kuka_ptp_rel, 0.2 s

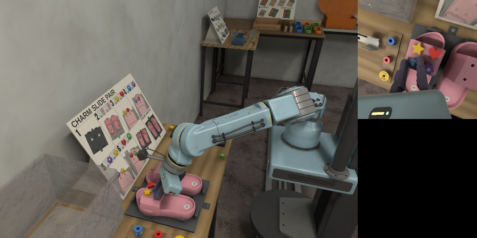R joints -78 63 -55 60 -118 -53 17, 513 600 86, 45 26 -85, 49 -87 -1, 20. Torso joints 403. Base. Camera 272 1150 673, 26 -82 -50, -95 -30 0

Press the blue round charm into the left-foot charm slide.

GRIP(0.1)
